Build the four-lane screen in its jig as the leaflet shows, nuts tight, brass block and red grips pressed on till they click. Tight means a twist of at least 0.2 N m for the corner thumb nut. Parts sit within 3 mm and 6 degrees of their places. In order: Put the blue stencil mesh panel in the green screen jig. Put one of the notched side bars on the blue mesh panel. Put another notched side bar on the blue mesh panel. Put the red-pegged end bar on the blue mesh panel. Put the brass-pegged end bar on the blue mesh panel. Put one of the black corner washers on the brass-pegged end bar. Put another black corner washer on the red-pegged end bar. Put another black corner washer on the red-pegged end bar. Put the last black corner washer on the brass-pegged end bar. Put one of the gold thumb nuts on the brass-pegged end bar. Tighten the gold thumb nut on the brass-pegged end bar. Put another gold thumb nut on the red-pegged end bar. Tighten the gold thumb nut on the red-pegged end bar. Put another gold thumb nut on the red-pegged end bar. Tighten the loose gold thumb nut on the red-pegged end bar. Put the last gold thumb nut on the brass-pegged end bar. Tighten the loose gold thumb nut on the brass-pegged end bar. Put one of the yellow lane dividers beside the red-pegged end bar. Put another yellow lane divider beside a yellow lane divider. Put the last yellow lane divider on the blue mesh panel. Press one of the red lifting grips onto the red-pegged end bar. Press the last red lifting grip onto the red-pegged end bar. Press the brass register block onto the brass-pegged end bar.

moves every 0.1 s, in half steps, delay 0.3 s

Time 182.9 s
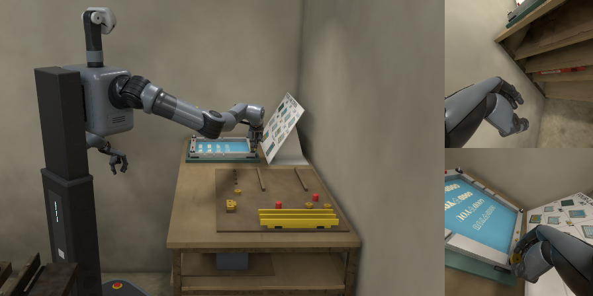C519 R538667745500600502521499598018t517530623i525566624m506562625r486543556e489613645 L372707771501600501430501428030t517476624i526430625m506430625r487459566e298597783

R499504498
hold
R499506498
R498506501
R495504504
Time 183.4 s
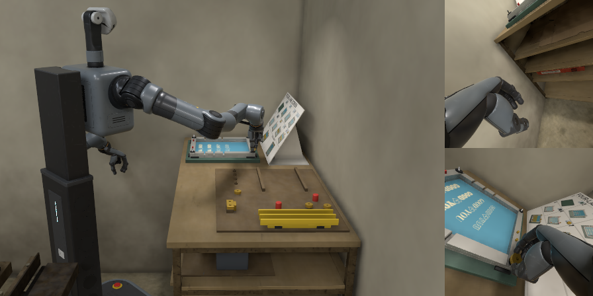C519 R538667745499600501521499598018t517530623i525566624m506563625r486543556e489613645 L372707771501600501430501428030t517476624i526430625m506430625r487459566e298597783

R494502505
hold
R495500507
R497500505
R498500504
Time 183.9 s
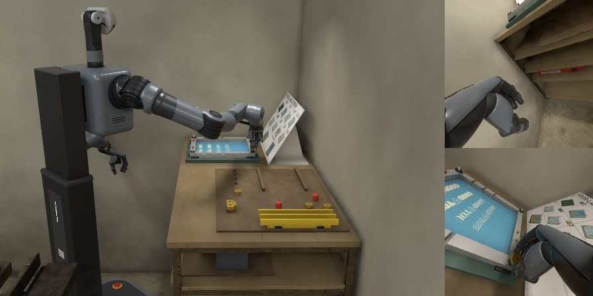C519 R538667746500600501521499598018t516530623i525565624m506562625r486543556e489613645 L372707771501600501430501428030t517476624i526430625m506430625r487459566e298597783

R500502503
hold
R498504504
R497504505
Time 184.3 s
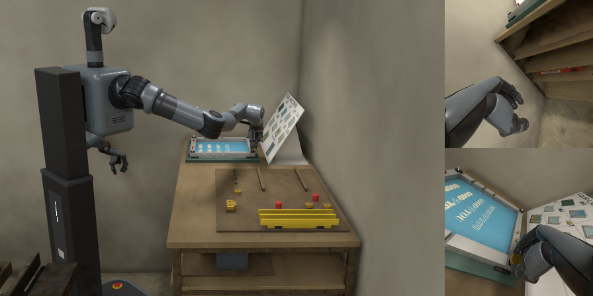C519 R538667746499600501521499598018t516529623i525565624m506562625r486543556e489613645 L372707771501600501430501428030t517476624i526430625m506430625r487459566e298597783

R498500507
R499500506
R500502503
hold
R500504503
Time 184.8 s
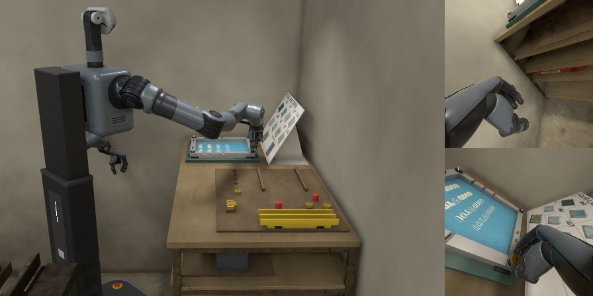C519 R538667746499600501521499598018t516529623i525564624m506562624r486543556e489613646 L372707771501600501430501428030t517476624i526430625m506430625r487459566e298597783

R500506503
R499504506
R501502504
hold
R500502503
hold
R501504502
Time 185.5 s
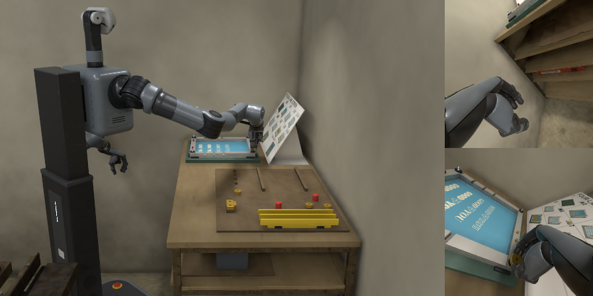C519 R538667746499600501521499598018t517529623i525564624m506561624r486543556e489613646 L372707771501600501431501428030t517476624i526430625m506430625r487459566e298597783

hold
R501502504
R502500503
R501502502
hold
R501504502
R501506502
hold
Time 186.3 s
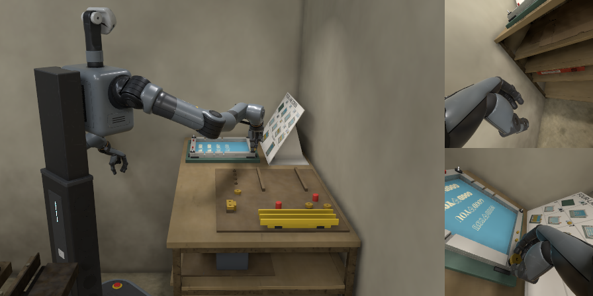C519 R538667746499600501521499598018t517529623i525564624m506561624r486543556e489613646 L372707771501600501431501428030t517476624i526430625m506430625r487459566e298597783

R504502502
hold
R501502502
R500504500
hold
R501506502
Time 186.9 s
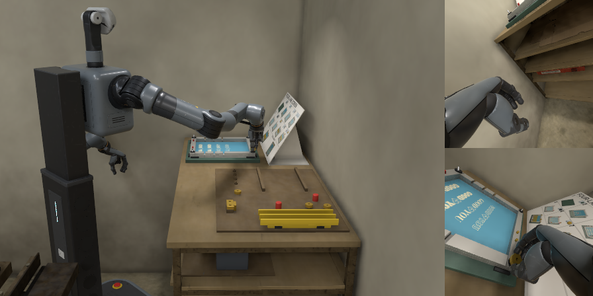C519 R538667746499600501521499598018t517529623i525564624m506561624r486543556e489613646 L372707771501600501431501428030t517476624i526430625m506430625r487459566e298597783

R503504500
R504502499
R503502500
R503504500
R500504500
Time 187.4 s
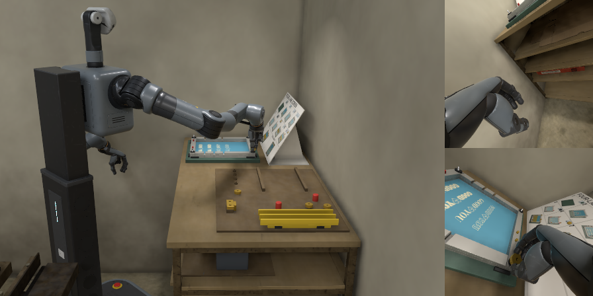C519 R538667746499600501521499598018t517529623i525564624m506561624r486543556e489613646 L372707771501600501431501428030t517476624i526430625m506430625r487459566e298597783

R500506500
hold
R503504500
R503502498
hold
R502504499
hold
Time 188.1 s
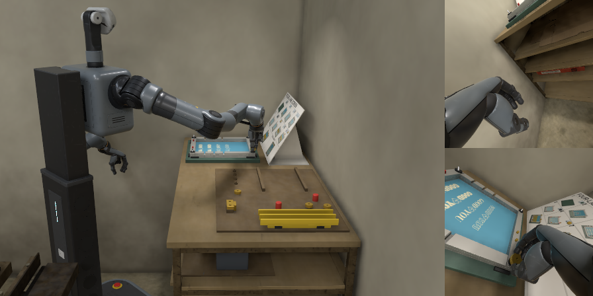C519 R538667746499600501521499598018t517529623i525564624m506561624r486543556e489613646 L372707771501600501431501428030t517476624i526430625m506430625r487459566e298597783

R500506500
R502506499
R502504496
R503502495
R505502496t502512497m500495498
R503500495
R499500496
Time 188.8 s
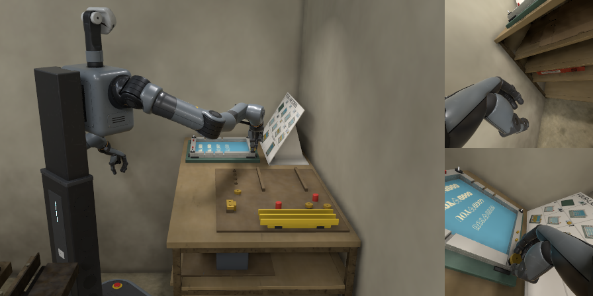C519 R538667746499600502521499598017t517529623i525565624m506562625r486543556e489613645 L372707771501600501431501428030t517476624i526430625m506430625r487459566e298597783

R500502497
R500504497
R499504498
R499506498
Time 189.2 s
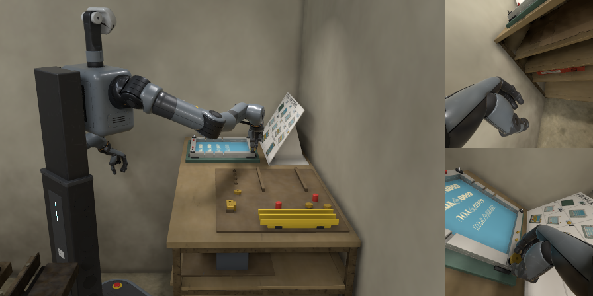C519 R538667745499600501521499598018t517530623i525565624m506562625r486543556e489613645 L372708771501600501431501428030t517476624i526430625m506430625r487459566e298597783

R500506497
R502504496
R499502496
R496502498
R497504500
hold
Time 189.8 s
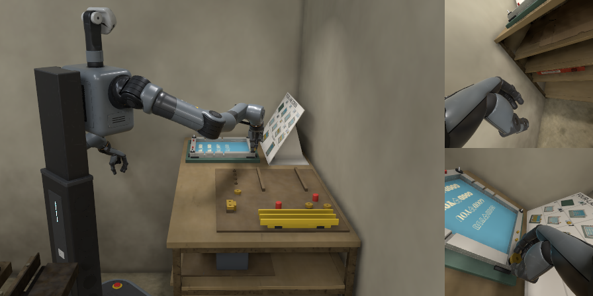C519 R538667745499600502521499598018t517530623i525566624m506562625r486543556e489613645 L372707771501600501431501428030t517476624i526430625m506430625r487459566e298597783

R497506500
hold
R496506498
R496504498
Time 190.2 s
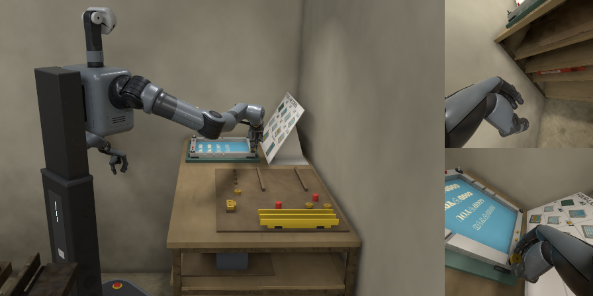C519 R538667745499600502521499598018t517530623i525566624m506562625r486543556e489613645 L372707771501600501430501428030t517476624i526430625m506430625r487459566e298597783

R497504500
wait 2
R498506501
hold
R496502501
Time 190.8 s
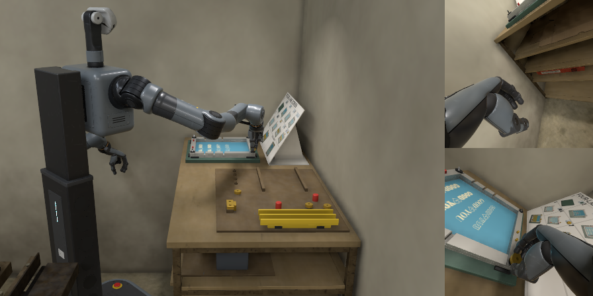C519 R538667745499600501521499598018t517530623i525565624m506562625r486543556e489613645 L372707771501600501430501428030t517476624i526430625m506430625r487459566e298597783

R491502502
hold
hold
R493502501498504501500
R493502501498528501500
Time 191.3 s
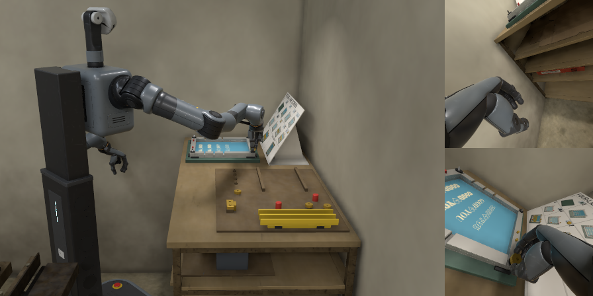C519 R538667745500600501521499598018t517530623i525565624m506562625r486543556e489613645 L372707771501600501430501428030t517476624i526430625m506430625r487459566e298597783

R493502501500554500500
R493504501500574500500
R492504503500590500500
R492504503500600500500
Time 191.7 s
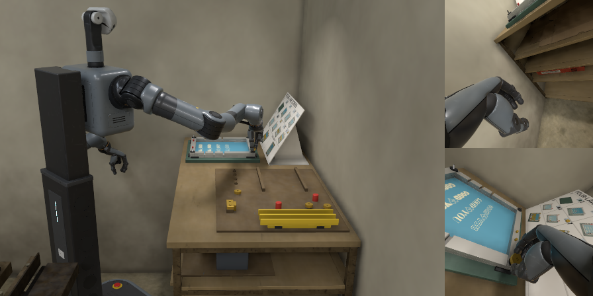C519 R538667745499600501530500595018t516530623i525565624m506563625r486543556e488614644 L372707771501600501430501428030t517476624i526430625m506430625r487459566e298597783

R494504505500602500500
R494502505500570500500
R495502504500528500500
R495502504500506500500
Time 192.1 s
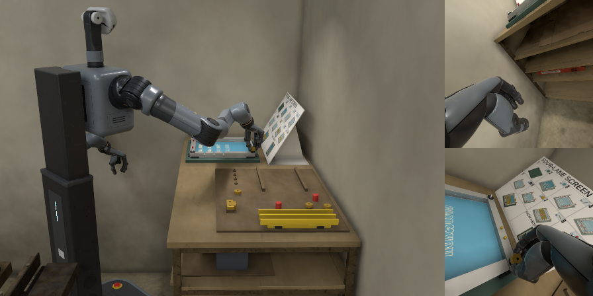C519 R537667745500600501586500551018t516530623i525565624m506563625r486543556e484623649 L372707771501600501431501428030t517476624i526430625m506430625r487459566e298597783

hold
Rt502509498
Rt501504499i500497499m500497499
Rt500499500i500501500m500501500
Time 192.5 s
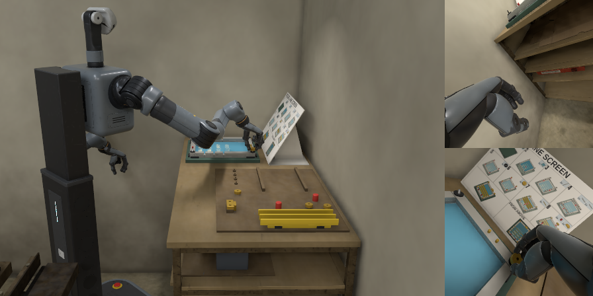C519 R537667746500600501595499530018t516530623i525565624m506563625r486543556e483624652 L372707771501600501430501428030t517476624i526430625m506430625r487459566e298597783

R496500501t500499500
Rt500498500i500502500m500502500
Rt500498500i500502500m500502500
Rt500495500i500504500m500505500
Rt500492500i501508500m500510499r500499504
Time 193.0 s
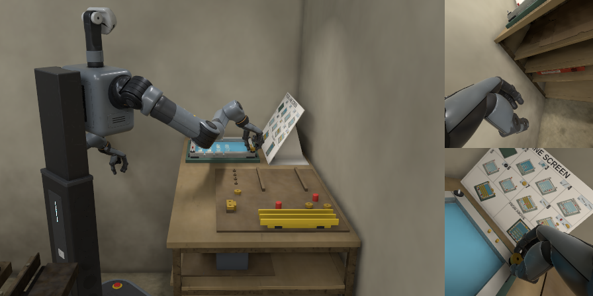C519 R537667746500600501595499530021t516529623i525567624m506565625r486543556e483624652 L372707771501600501430501428030t517476624i526430625m506430625r487459566e298597783

Ri501506500m500510499r500499505
Rt501496500i500502500m500505499r500499505
R501500502m500500501r500499505
R508502514500498500500m500498500r500499505
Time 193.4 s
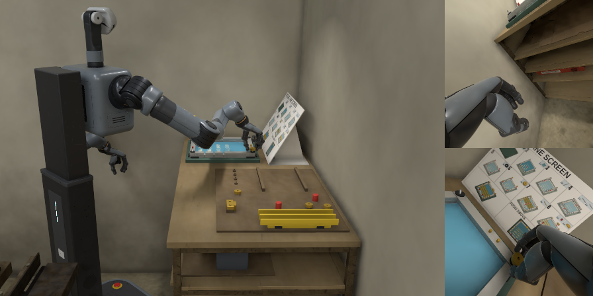C519 R537667746500600501595500530031t516524623i526572624m506570625r486543557e483624652 L372707771501600501431501428030t517476624i526430625m506430625r487459566e298597783

R520502528498496501500r500499504
R523502533497494500500m500499500
R523502525500494500500r500499501
R524500514502496499500
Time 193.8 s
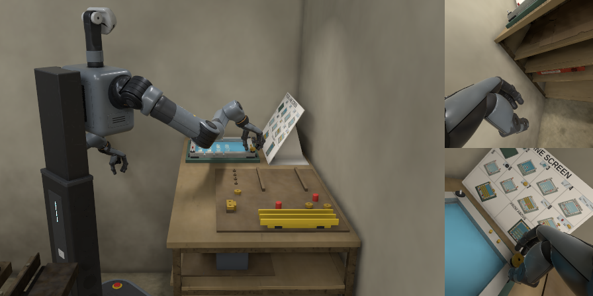C519 R537668747500600501595500531038t517520623i526574624m506575625r487541564e483624653 L372707771501600501431501428030t517476624i526430625m506430625r487459566e298597783

R527498504502496499500
R526500497500494500500t499501500
R525500490500494500500t498502500
R522500483
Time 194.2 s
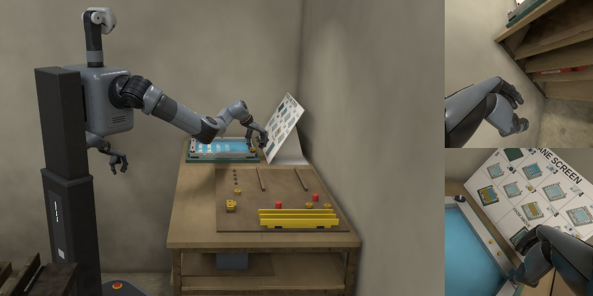C519 R542668753500600500594500535039t518519623i526574624m506574625r487540566e483622660 L372708771501600501431501428030t517476624i526430625m506430625r487459566e298597783

R516500475499496498500t495502500
R506502469500494500500
R495502468500494500500t494497500
R484504474500494500500t495493501
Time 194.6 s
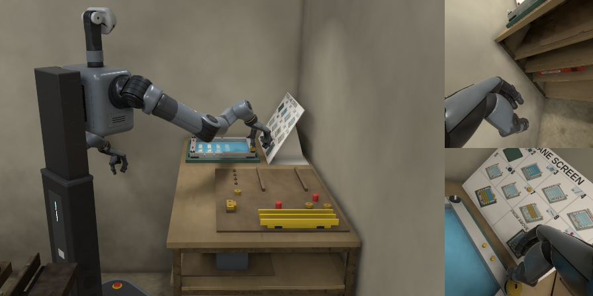C519 R547668752500600501593500538036t520521624i526574624m506574625r487540566e484621661 L372708771501600500431501428030t517476624i526430625m506430625r487459566e298597783

R478504485500494500500t497491501
R474502493500494500500t499490501e503500478
R470502501500494500500t501491501
R472502510500494500500t503493500 L498500501
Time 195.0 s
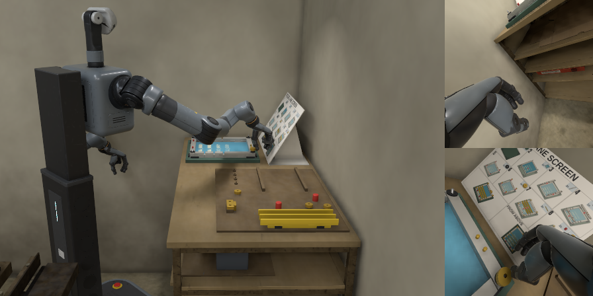C519 R547668746500600500591500541031t515526623i526574624m506574625r487540566e485621654 L372707771501600501430501428030t517476624i526430625m506430625r487459566e298597783

R474500518500494500500t504495500
R480500523501494502500t505499500
R490500526498494501500t504502500
R501500524498494501500t503504500
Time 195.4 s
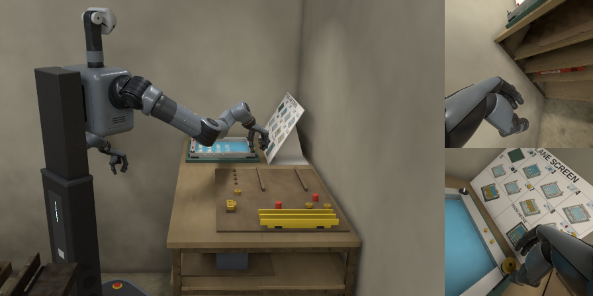C519 R542668746500600500589499546043t513515624i526574624m506574625r487540566e484622651 L372707771501600501430501428030t517476624i526430625m506430625r487459566e298597783

R511500520500496500500t501504500
R516500513502496499500t500505500
R519500511502494499500t499505500
R524500504500494500500t499506500
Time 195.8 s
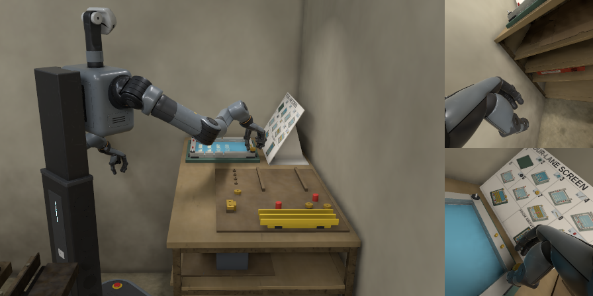C519 R540668752500600500587500550043t518515624i526574624m506574625r487540566e484621656 L372707771501600501431501428030t517476624i526430625m506430625r487459566e298597783

R526500497500496500500t498506499
R524500486500496500500t497505499
R520502477500494500500t496502499
R510502471500494500500t495500500 L503498498
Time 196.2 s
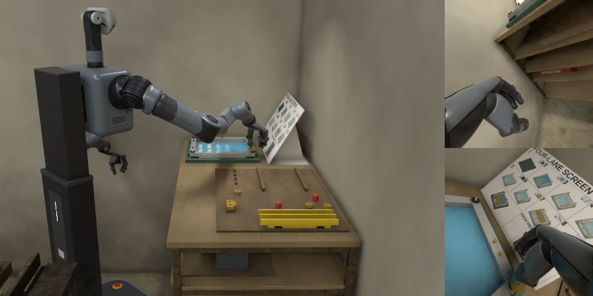C519 R543668754500600500585500553040t519518624i526574624m506574625r487540566e485620658 L372707771501600501431501428030t517476624i526430625m506430625r487459566e298597783

R500502472500494500500t495497500
R490502475500494500500t496494501
R481504479500494500500t498492501 L497500500
R474504487498494501500t499490501
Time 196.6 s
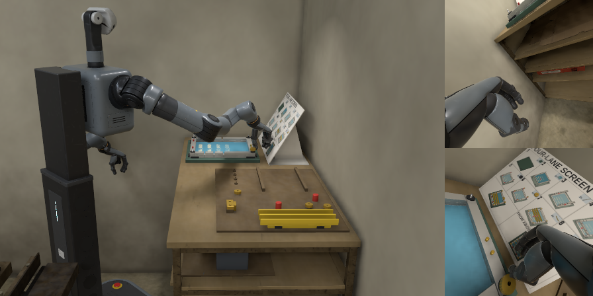C519 R547668751500600500583500556031t518526623i526574624m506574625r487540566e486619656 L372708771501600501431501428030t517476624i526430625m506430625r487459566e298597783

R471504495498494501500t501489501
R471502502500496500500t502490501
R473500514500496500500t504494501
R478500520500494500500t505497501
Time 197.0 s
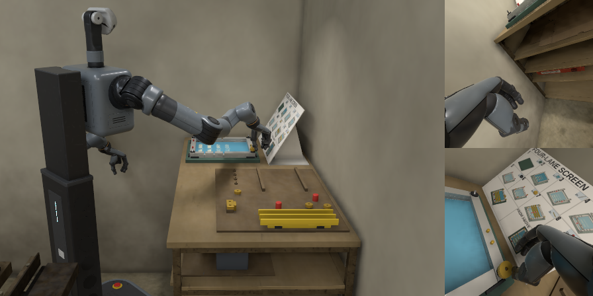C519 R545668746500600500581500559033t513524623i526574624m506574625r487540566e485620650 L372707771501600501430501428030t517476624i526430625m506430625r487459566e298597783

R486500524500494500500t504501501
R496500524501494502500t504503500
R506500521t501505500
R514500517500496500500t500505499
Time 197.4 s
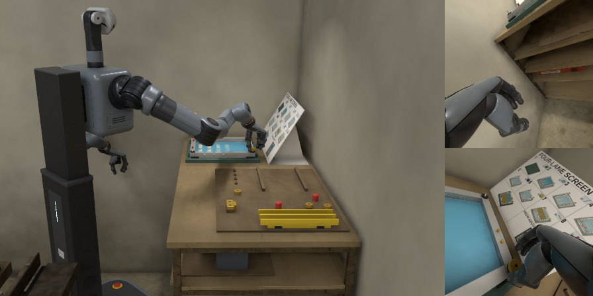C519 R539668749500600500578500563045t516513624i526574624m506574625r487540566e485621651 L372707771501600501430501428030t517476624i526430625m506430625r487459566e298597783

R517500515499494498500t498506499
R522500508500494500500
R526500500500496500500t497505499
R525500490500496500500t497504500e506486498
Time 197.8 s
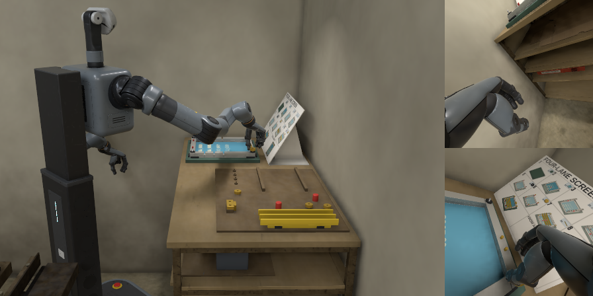C519 R540668754499600500576500565042t519516624i526574624m506574625r487540566e485620655 L372707771501600501431501428030t517476624i526430625m506430625r487459566e298597783

R523500481502494499500t496503500
R517500474502494499500t495500500
R505504471500494500500
R495504471498494501500t496495500 L502500499
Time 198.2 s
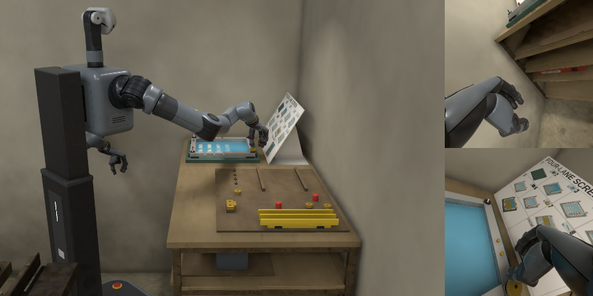C519 R545668755500600500573500568034t519523623i526574624m506574625r487540566e486618657 L372708771501600501431501428030t517476624i526430625m506430625r487459566e298597783

R486504476498494501500t498492501
R478504482500494500500t499489501
R473502488500494500500t501488502 L497498500
R472502497500496500500t503490501
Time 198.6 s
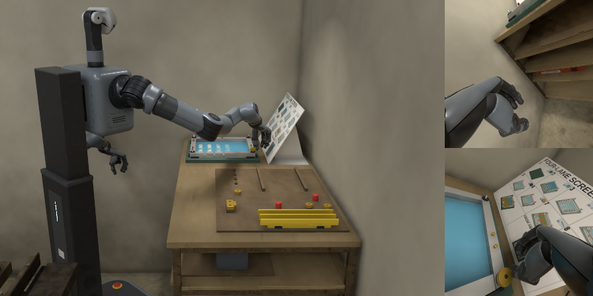C519 R546668750500600500570500571029t515528622i526574624m506574625r487540566e487617653 L372708771501600501431501428030t517476624i526430625m506430625r487459566e298597783

R472500510500496500500t504493501
R475500517500494500500t504498500
R483502521500494500500t504501500
R493502523500494500500t503503500
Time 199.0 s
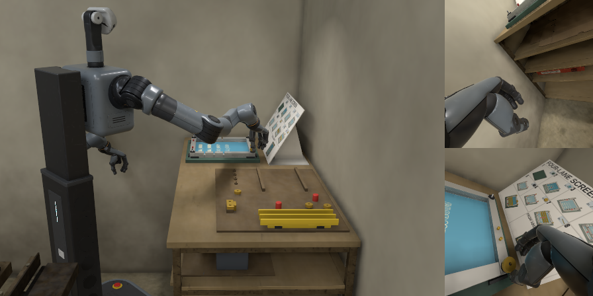C519 R542668747500600500568500574041t513516624i526574624m506574625r487540566e486618648 L372707771501600501430501428030t517476624i526430625m506430625r487459566e298597783

R500500523t502504500
R509498521500496500500t500506500
R515500516500494500500t500506500
R522500511500494500500t499506500
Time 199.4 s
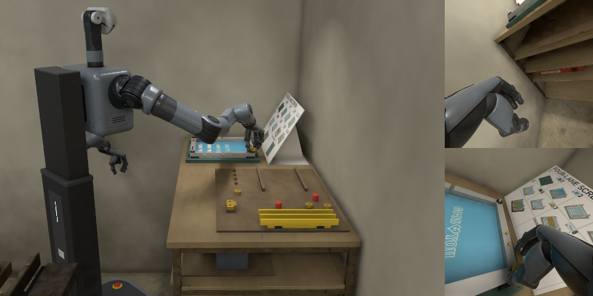C519 R538668752500600500564500577044t518513624i526574624m506574625r487540566e486619650 L372707771501600501431501428030t517476624i526430625m506430625r487459566e298597783

R524502504500496500500t498506499
R526500494500496500500t496504499 L502500499
R524502486500494500500
R519502475500494500500t495500500 L502500499
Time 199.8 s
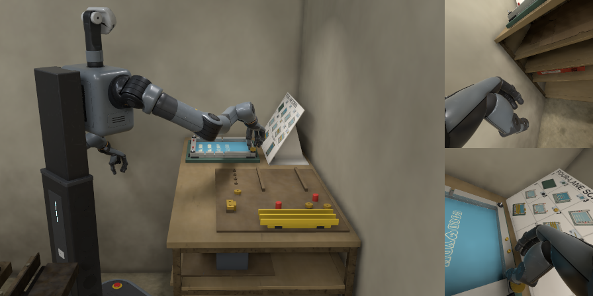C519 R541668756500600500561500579039t520518624i526574624m506574625r487540566e486618655 L372707771501600501431501428030t517476624i526430625m506430625r487459566e298597783

R512502470500494500500t495497500
R502502470t496494501
R492504471500496500500t497491501
R481504477498494501500t498488502
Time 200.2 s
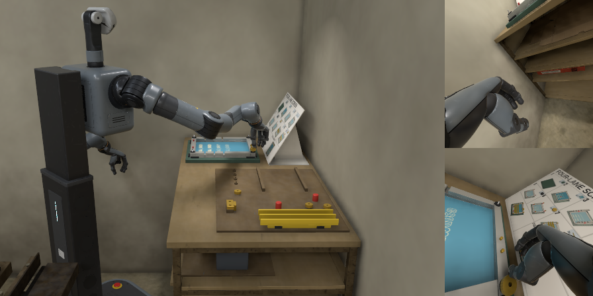C519 R545668755500600501558500581031t519526623i526574624m506574625r487540566e487616656 L372708771501600501431501428030t517476624i526430625m506430625r487459566e298597783

R472504484498494501500t500487502
R471504492500494500500t502488501
R473502501500494500500t504493500
R482500506t504497500 L498500501
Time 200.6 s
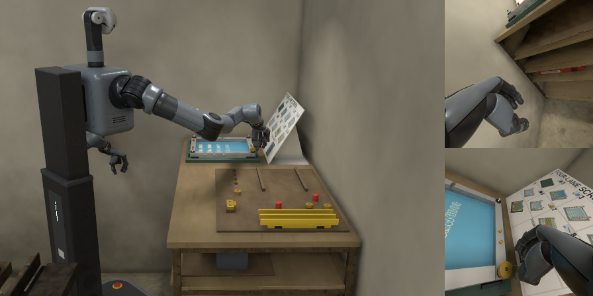C519 R545668749500600500555500583032t513525623i526574624m506574625r487540566e487616650 L373708771501600501430501428030t517476624i526430625m506430625r487459566e298597783

Rt503503500
Rt502505500
R500500497t501506500
Rt501507500
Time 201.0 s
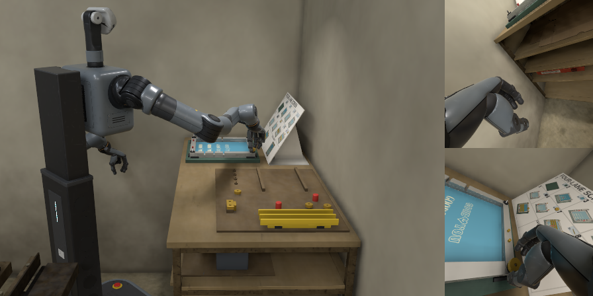C519 R539668749500600500552500585045t516513624i526574624m506574625r487540566e487617648 L372708771501600501430501428030t517476624i526430625m506430625r487459566e298597783

Rt501507499
Rt500507499
Rt500507499
hold
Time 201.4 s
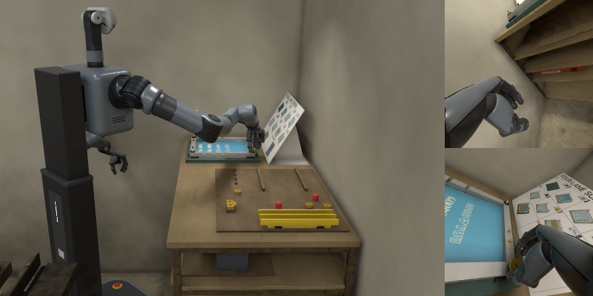C519 R539668748500600500552500585042t517515624i526574624m506574625r487540566e487617647 L372707771501600501430501428030t517476624i526430625m506430625r487459566e298597783

Rt500507499
R498500507500502500500
R493500513500504500500
R493498521500506500500
R498498527500506500500t501508500
